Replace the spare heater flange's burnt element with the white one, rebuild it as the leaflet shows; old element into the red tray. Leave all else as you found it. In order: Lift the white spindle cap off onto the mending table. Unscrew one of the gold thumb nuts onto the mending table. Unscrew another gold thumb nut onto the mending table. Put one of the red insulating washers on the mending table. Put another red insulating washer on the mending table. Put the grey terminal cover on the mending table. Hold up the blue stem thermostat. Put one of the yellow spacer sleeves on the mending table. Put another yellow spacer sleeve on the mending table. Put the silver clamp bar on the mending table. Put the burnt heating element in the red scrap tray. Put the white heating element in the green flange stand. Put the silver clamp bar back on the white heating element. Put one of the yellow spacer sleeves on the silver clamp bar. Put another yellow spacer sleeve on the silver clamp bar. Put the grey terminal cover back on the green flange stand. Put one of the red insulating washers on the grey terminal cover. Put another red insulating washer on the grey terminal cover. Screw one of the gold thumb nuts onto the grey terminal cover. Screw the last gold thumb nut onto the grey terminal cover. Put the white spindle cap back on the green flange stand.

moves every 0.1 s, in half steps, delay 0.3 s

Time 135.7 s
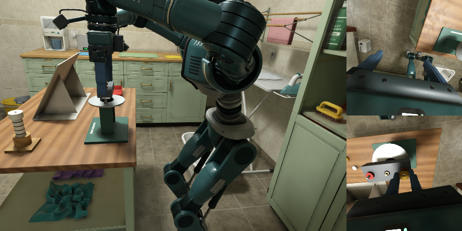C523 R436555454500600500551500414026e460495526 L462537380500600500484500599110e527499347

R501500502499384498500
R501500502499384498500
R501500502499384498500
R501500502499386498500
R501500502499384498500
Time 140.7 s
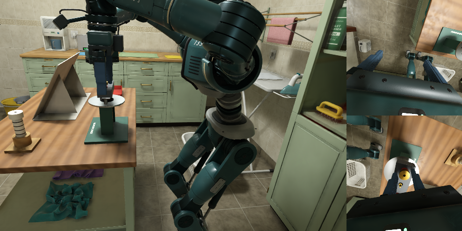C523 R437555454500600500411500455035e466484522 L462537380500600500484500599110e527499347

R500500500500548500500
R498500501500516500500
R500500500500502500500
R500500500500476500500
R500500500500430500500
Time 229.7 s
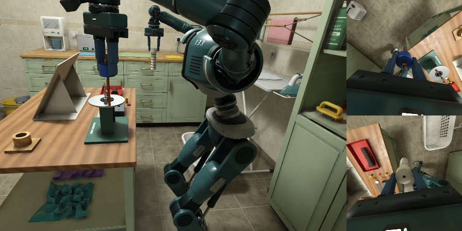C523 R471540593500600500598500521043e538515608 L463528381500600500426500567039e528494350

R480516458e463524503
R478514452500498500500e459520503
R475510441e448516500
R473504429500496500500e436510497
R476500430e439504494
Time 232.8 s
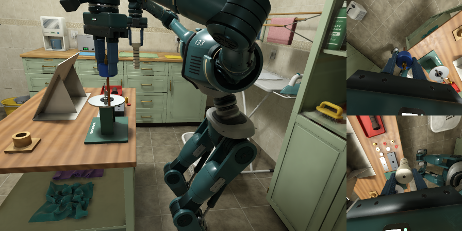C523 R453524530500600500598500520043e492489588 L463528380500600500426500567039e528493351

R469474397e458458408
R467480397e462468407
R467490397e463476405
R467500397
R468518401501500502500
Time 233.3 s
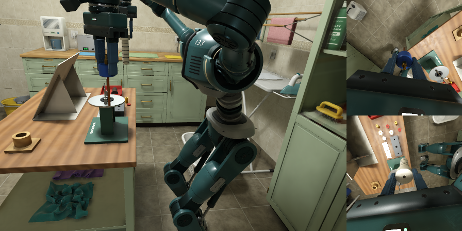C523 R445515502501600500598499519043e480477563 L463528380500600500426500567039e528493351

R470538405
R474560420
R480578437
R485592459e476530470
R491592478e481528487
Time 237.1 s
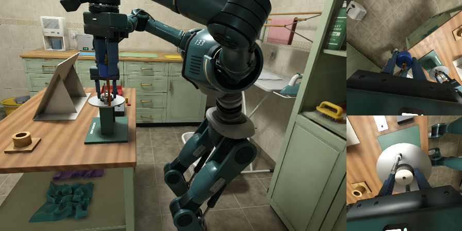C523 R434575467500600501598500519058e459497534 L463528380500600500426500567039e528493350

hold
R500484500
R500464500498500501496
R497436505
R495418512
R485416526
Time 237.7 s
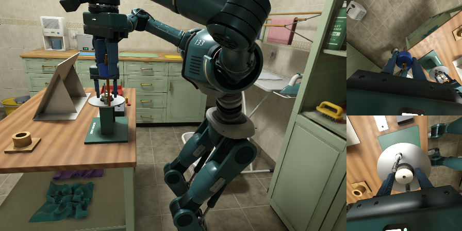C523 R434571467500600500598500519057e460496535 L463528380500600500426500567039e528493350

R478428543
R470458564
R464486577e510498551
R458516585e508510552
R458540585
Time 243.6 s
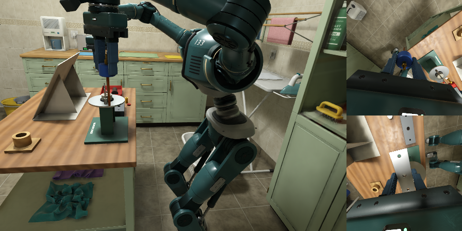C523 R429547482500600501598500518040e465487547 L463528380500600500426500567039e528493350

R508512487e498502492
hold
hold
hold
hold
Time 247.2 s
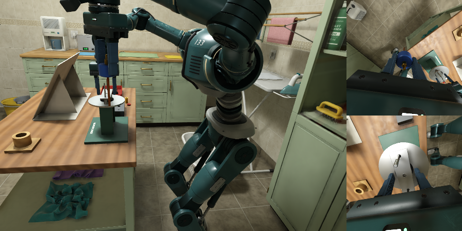C523 R434568467500600500598500519049e460494535 L463528380500600500426500567039e528493350

R501442563
R502468585
R503488602e529496590
R503510606e531506589
R503522606e531516589
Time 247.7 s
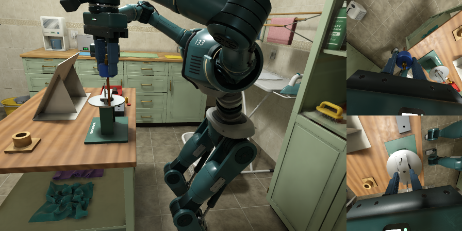C523 R434551478500600500598500519029e466487549 L463528380500600500426500567039e528493350

R504534604e531526584
R503540602e534530579
R502544598
R501548596
R503556596
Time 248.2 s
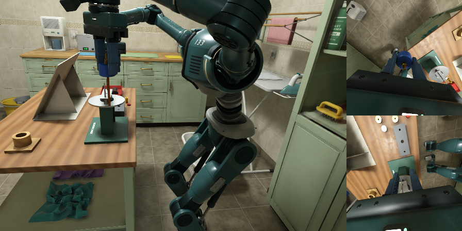C523 R435556506500600500598500519029e474492572 L463528380500600500426500567039e528493350

R502560592e538554561
R503564589e539558555
R502566585
R501570582e536554539
R502576577
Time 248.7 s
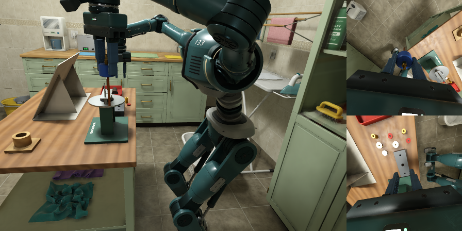C523 R435570532500600500598500519029e485506590 L463528380500600500426500567039e528493350

R502582566
R503580554e520538517
R500562534e506530506
R500542515
R499520503
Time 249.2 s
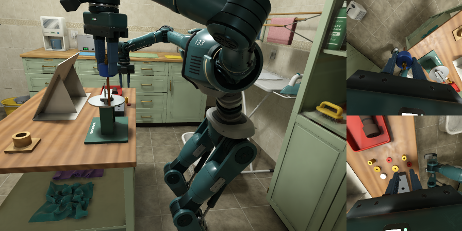C523 R435591552500600500598500519029e493518598 L463528381500600500426500567039e528493350

R500506500
hold
hold
hold
R502516499
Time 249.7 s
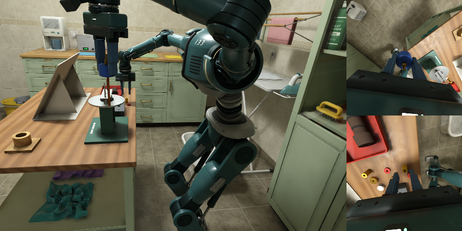C523 R435599555500600500598500519029e493520598 L463528380500600500426500567039e528493350

R502534499
R502552499
R502558499
R501548502
R500530500
R500512500
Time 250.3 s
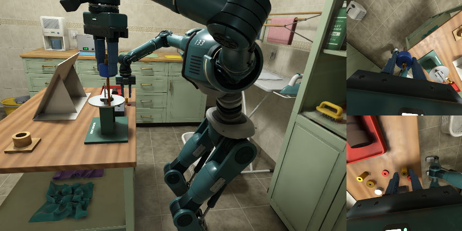C523 R436607555500600500598500519029e490522597 L463528380500600500426500567039e528493350

R500504500
R500502500500500500471
hold
hold
hold
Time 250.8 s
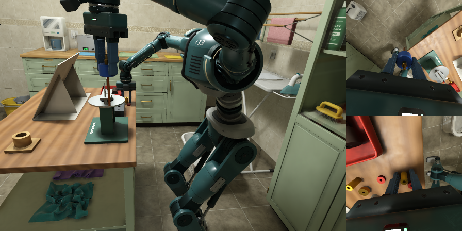C523 R436612555500600500598500519029e489523596 L463528380500600500426500567039e528493350

hold
hold
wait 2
R502486499
R501466496
R495438478
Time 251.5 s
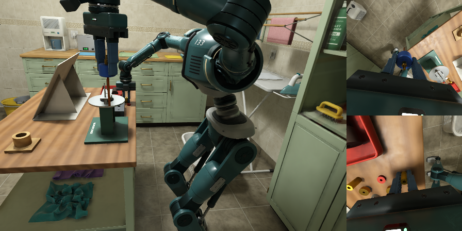C523 R436612555500600500598500519015e489523596 L463528380500600500426500567039e528493350

R496420461
R496414442
R496416430
R495422424
R493424420
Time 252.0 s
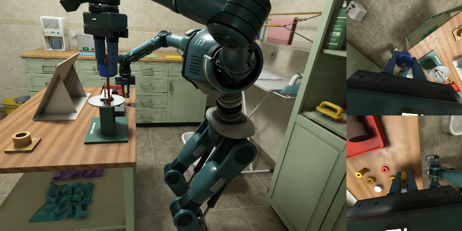C523 R436598549500600500598500519015e489519596 L463528380500600500426500567039e528493350

R494428416e457462459
R495432413e455460451
R495436411e455462445
R494438409e455462439
R494440409e458464436
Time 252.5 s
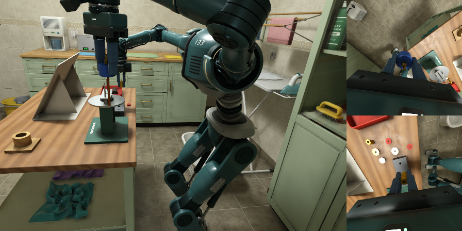C523 R434577528500600501598500519015e478510586 L463528380500600500426500567039e528493350

R493440406e461464431
R492444404e465464425
R492448404
R495454405
R494460409
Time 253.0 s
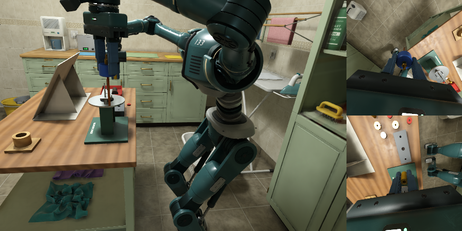C523 R433560503500600500598500519015e467500567 L463528381500600500426500567039e528493350

R495478432
R497496459
R498504482
hold
hold
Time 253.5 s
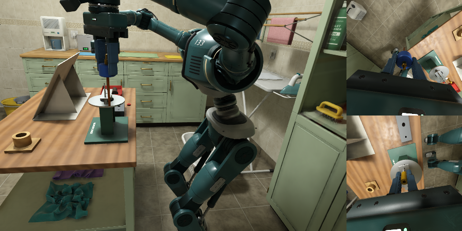C523 R432551480500600501598500519015e462496549 L463528380500600500426500567039e528493350

R500500500
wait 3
R502510499
R502518499500498500500
R500520500
R498516501
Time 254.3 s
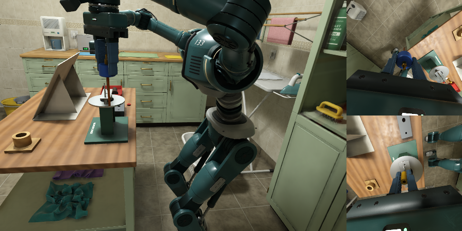C523 R432551479500600500598500519015e461496548 L463528380500600500426500567039e528493350

R500510500
hold
hold
hold
R500514500
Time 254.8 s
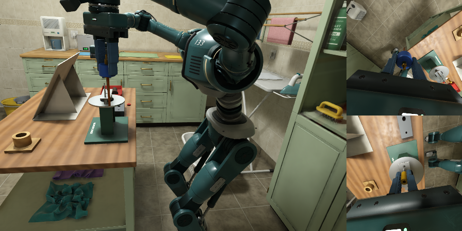C523 R432555479500600500598500520015e461498548 L463528380500600500426500567039e528493350

R500532500
R500550500
R500556500
R503552501e496514499
R502532499500500500514e498506501
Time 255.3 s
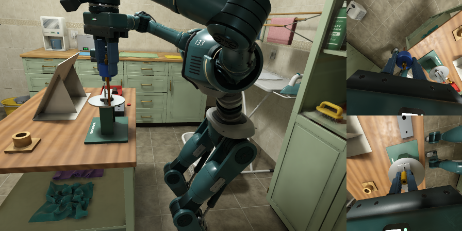C523 R432561479500600500598500520015e460501548 L463528380500600500426500567039e528493350

R502514499
R500504500
hold
hold
hold
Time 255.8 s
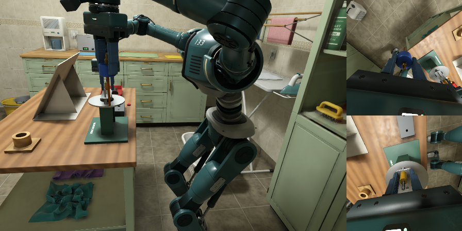C523 R432569479500600500598500520029e459503548 L463528380500600500426500567039e528493350

R498488501
R498470501
R499448503
R498440507
R490452526
R480474550
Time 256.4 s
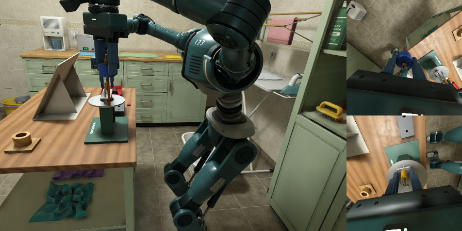C523 R432563479500600500598500520029e460501549 L463528380500600500426500567039e528493350

R472498576
R466518591
R465532600e521522565
R466538597e523520560
R465542593
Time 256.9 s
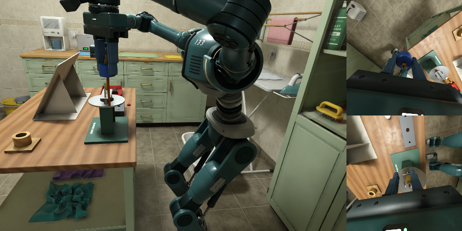C523 R426558494500600500598500520029e463501560 L463528380500600500426500567039e528493350

R465546593
R467550593500502500500
R467552588
R469556586
R468558584
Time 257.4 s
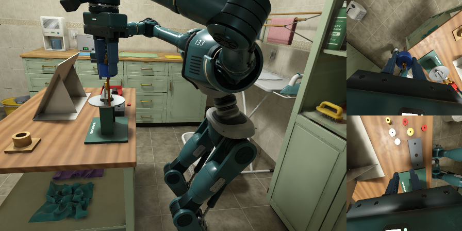C523 R416569520500600500598500519029e469508574 L463528380500600500426500567039e528493350

R469562586
R471566581e506526513
R474568571e502524506
R478570562
R485556538
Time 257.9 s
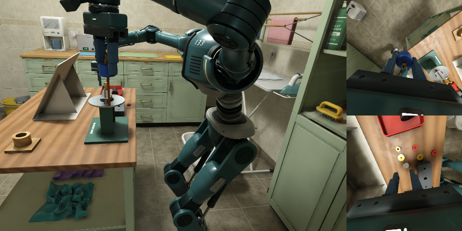C523 R408586543500600500598500519029e472517580 L463528381500600500426500567039e528493350

R493538519
R497518505
hold
hold
R500500500
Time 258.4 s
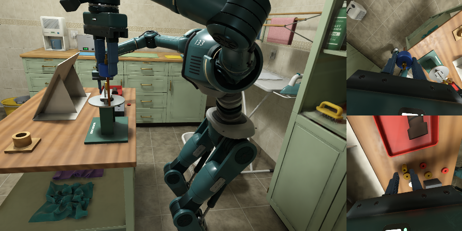C523 R404599552500600500598500519029e471522579 L463528380500600500426500567039e528493350

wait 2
R500514500
R502532499
R503552501
R501560502
R500550500
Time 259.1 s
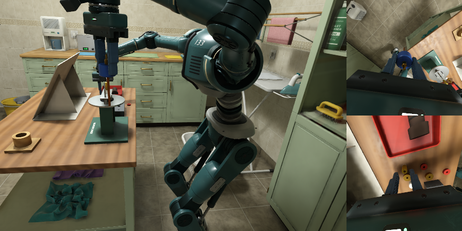C523 R404602552500600500598500519029e470524579 L463528380500600500426500567039e528493350

R499530498
R500512500
hold
hold
R500504500500500500471
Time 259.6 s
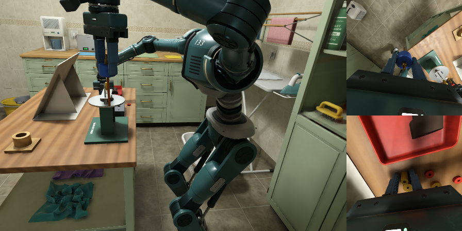C523 R404612552500600500598500519029e469529577 L463528380500600500426500567039e528493350

hold
hold
hold
hold
hold
hold
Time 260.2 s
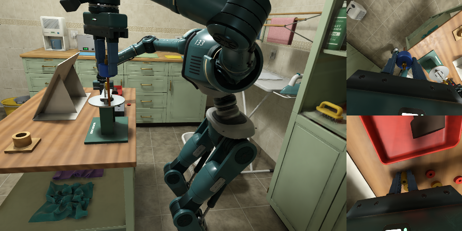C523 R404612552499600500598501519015e469529577 L463528380500600500426500567039e528493350

hold
R504488501
R507470496
R508442479
R511424461
R516418445e503458501
R521420434e498454494
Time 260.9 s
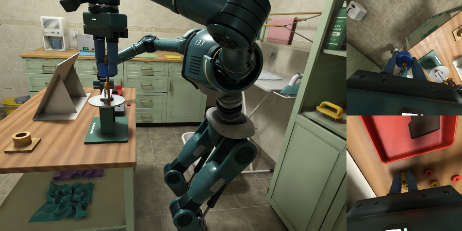C523 R405608551500600500598500519015e470525579 L463528381500600500426500567039e528493350

R523422428
R526426423
R526430418
R525436421
R526436416
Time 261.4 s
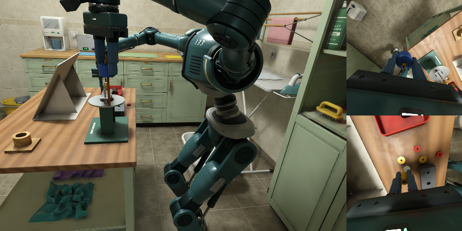C523 R410586535499600500598501519015e470515577 L463528380500600500426500567039e528493350

R528438416
R527440414
R527444414e482466451
R529446413e482464445
R528448411e486464444
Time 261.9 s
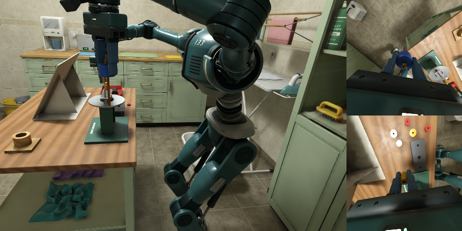C523 R418569512500600500598500519015e466507568 L463528380500600500426500567039e528493350

R528450409e484472438
R530450409e488472435
R531456406
R531460406
R530468402
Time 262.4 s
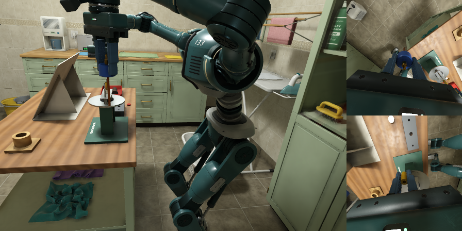C523 R426554488500600500598500519015e462498552 L463528380500600500426500567039e528493350

R530478404
R528496416
R522514432
R512526458
R505528482
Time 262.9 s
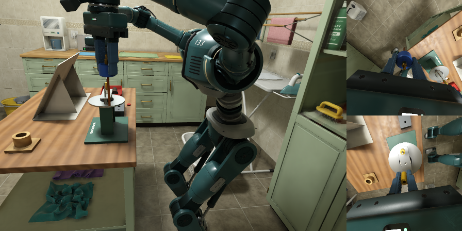C523 R434546462500600500598500519015e460494531 L463528380500600500426500567039e528493351

R501520496
hold
hold
hold
hold
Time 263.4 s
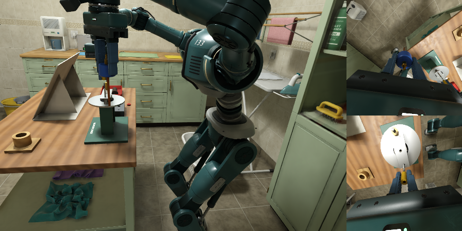C523 R437551454500600500598500519015e460496526 L463528381500600500426500567039e528493351

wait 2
R501508502
R501518502
R500520500
R500516500e499500498
R500510500
hold
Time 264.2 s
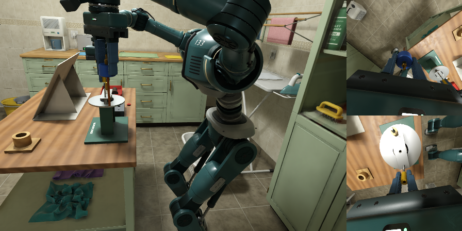C523 R437554455500600500598500519015e459497527 L463528380500600500426500567039e528493350

hold
hold
R500516500
R500532500
R500548500
R500556500
